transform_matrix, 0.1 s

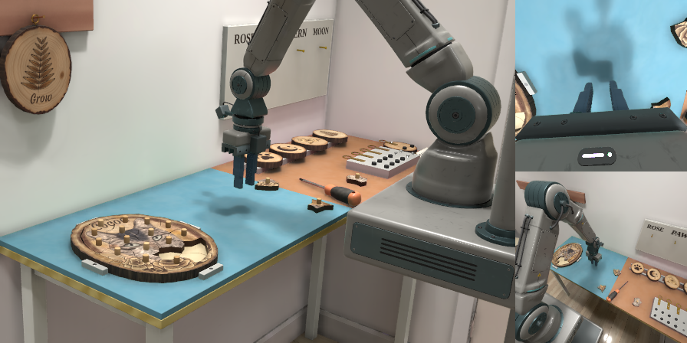R 520 11 851, 0 1 -100, -14 -99 -1, 28. Base. Camera -277 1208 1331, 51 -80 -30, -83 -55 6
matrix: 0.990 -0.142 0.000 0.520 -0.142 -0.990 0.006 0.011 -0.001 -0.006 -1.000 0.851; gripper: 0.028
base: 0.000 0.000 0.000

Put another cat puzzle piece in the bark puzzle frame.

matrix: 0.967 -0.253 -0.001 0.536 -0.253 -0.967 -0.002 -0.046 0.000 0.003 -1.000 0.851
